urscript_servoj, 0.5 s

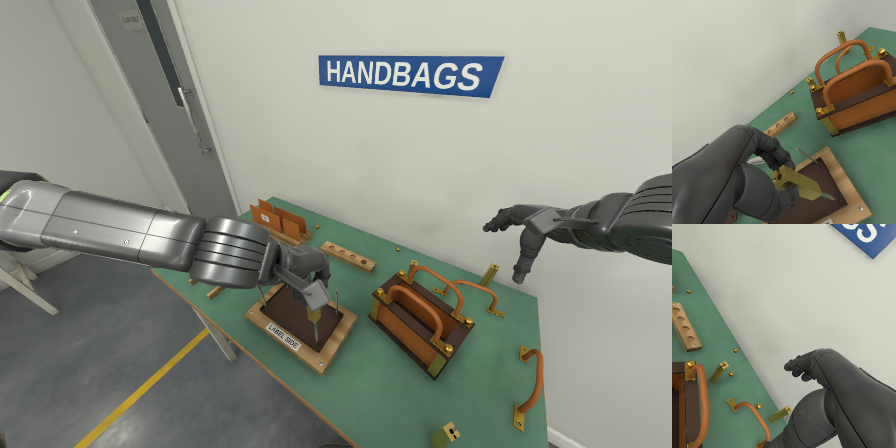R joints 122 80 -101 131 -111 71 -125, 422 -307 1104, 17 0 -98, 98 0 17, 96, tips 15 -12 123, 21 106 124, 4 106 125, -13 107 122, -28 104 102. L joints 118 41 -106 137 67 -63 75, 354 62 1036, 1 0 -100, -87 49 -1, 15, tips 15 -31 124, 24 -61 125, 6 -62 125, -10 -42 56, -22 -42 51. Torso joints 304. Base. Camera 95 3 1409, 79 4 -61, 4 -100 0
servoj([2.1229, 1.3985, -1.7644, 2.2859, -1.9434, 1.2417, -2.1880]) # right
rq_move(0) # right
set_thumb([0.015, -0.012, 0.123]) # right
set_index([0.021, 0.106, 0.124]) # right
set_middle([0.004, 0.106, 0.125]) # right
set_ring([-0.013, 0.107, 0.122]) # right
set_little([-0.028, 0.104, 0.102]) # right
servoj([2.0547, 0.7185, -1.8518, 2.3859, 1.1768, -1.0972, 1.3074]) # left
rq_move(214) # left
set_thumb([0.015, -0.031, 0.124]) # left
set_index([0.024, -0.061, 0.125]) # left
set_middle([0.006, -0.062, 0.125]) # left
set_ring([-0.010, -0.042, 0.056]) # left
set_little([-0.022, -0.042, 0.051]) # left
set_torso([0.304])
set_base([0.000, 0.000, 0.0000])

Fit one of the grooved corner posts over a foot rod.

servoj([2.0378, 0.7093, -1.8881, 2.4025, 1.1020, -1.0927, 1.3709]) # left
rq_move(253) # left
set_thumb([0.017, -0.044, 0.120]) # left
set_index([0.023, -0.055, 0.123]) # left
set_middle([0.005, -0.055, 0.122]) # left
set_ring([-0.010, -0.043, 0.056]) # left
set_little([-0.021, -0.041, 0.052]) # left
